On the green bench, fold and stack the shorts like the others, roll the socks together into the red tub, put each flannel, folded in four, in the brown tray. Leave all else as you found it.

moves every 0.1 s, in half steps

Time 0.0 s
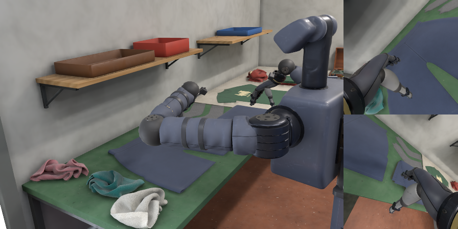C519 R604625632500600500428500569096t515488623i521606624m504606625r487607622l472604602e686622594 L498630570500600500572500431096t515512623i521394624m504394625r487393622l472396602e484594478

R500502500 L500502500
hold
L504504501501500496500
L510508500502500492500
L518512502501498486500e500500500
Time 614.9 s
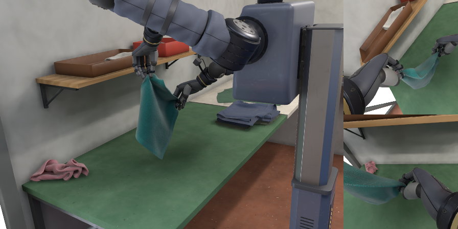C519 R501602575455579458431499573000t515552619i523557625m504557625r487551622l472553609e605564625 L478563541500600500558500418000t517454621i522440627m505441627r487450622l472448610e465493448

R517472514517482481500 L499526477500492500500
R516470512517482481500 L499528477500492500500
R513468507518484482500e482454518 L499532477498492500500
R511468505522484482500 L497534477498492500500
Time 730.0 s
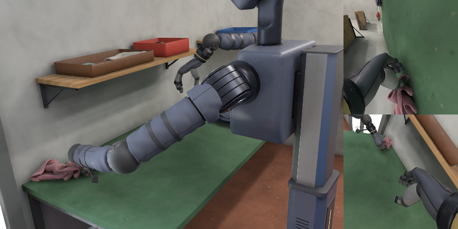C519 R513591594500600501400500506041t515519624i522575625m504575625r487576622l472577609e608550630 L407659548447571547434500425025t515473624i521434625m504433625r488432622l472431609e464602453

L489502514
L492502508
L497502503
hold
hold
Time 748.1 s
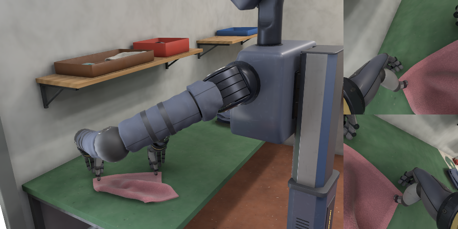C519 R475659543500600500475500597038t515520624i521573625m504573625r487574622l472576609e537599575 L421658536500600500512500401038t515480624i521427625m504427625r488426622l473424609e459590446

R500504500 L500506500
R500508500 L500510500
R500512500 L500512500
R500512498 L500512500
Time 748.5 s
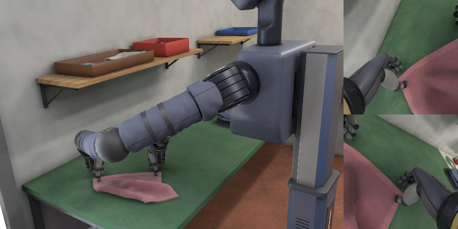C519 R475660543500600500475500597038t515520624i521573625m504573625r487574622l472576609e537599574 L420660536500600500512500401038t515480624i521427625m504427625r488426622l473424609e459590447

R500512500 L500512500
R500510500 L500512500
L500514500
hold
Rt500502500i500498500m500499500r500494500l500494500 Lt500497500i500501500r500505500l500505500
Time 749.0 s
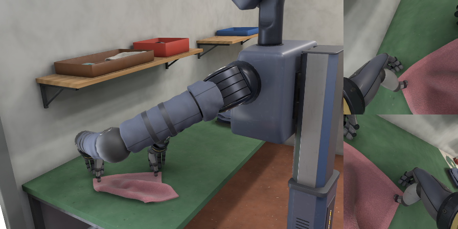C519 R475660542500600500475500597037t515521624i521573625m504573625r487574622l472576609e537600574 L421660536499600500512500401038t515480624i521427625m504427625r488426622l473424609e459591447

R498508498t501511498i500493499m500497499 L500512498t501486497i500506499m500503499
R499508496t500503500i500496500m500495500r500496500l500496500 L501512494t500495500i500504500m500505500
R500508498t500507499i500496499m500497499r500497500l500497500 L501512494t500495500i500501500m500501500r500503500l500502500
R500508498t501516496i500491498m500495499r500497500l500497500 L501510496t501488497i500506499m500503499r500503500l500503500
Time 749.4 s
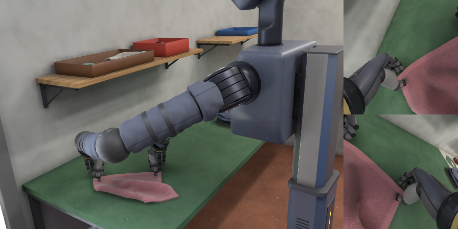C519 R475660541500600500475500597026t515527623i521568625m504569625r487568622l472570609e537600574 L421660535499600500512500401027t515473623i521431625m504430625r488431622l473429609e459591446

R500508498t500499501i501500500m500499500 L501510494t500501501i500501500m500501500
R500506498t501508499i500495500m500497500r500497500l501497500 L499510494t501492498i500505499m500503499r500503500l500503500
R501506496t502520492i500488496m500492498r500496500l501496500 L499508496t503479493i500512497m500507499l500503500
R501508494t505534482i499478492m500487496 L499510494t505464482i499521492m500512496r500502500
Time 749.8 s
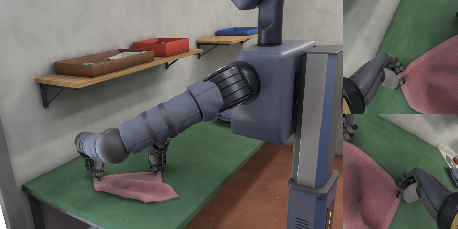C519 R476661541500600500475500597009t516539621i521561624m504565624r487564622l473566609e537600573 L421661534499600500512500401013t516464621i521437624m504433624r488435622l473433609e459591445

R501508496t504531483i499481492m500488496r500496500l500496500 L501508494i499519493m500511496r500503500l500503500
R501504496t504526485i499482493m500491497r500496500l500496500 L501506494t504474486i499517494m500509498r500504500l500504500
R501506494t504526485i499481492r500496500l500496500 L499508494r500504500
R501508494t504527484i499479492m501491497r500496500l500497500 L499508494t505474485i501520493m500507498r500504500l500504500
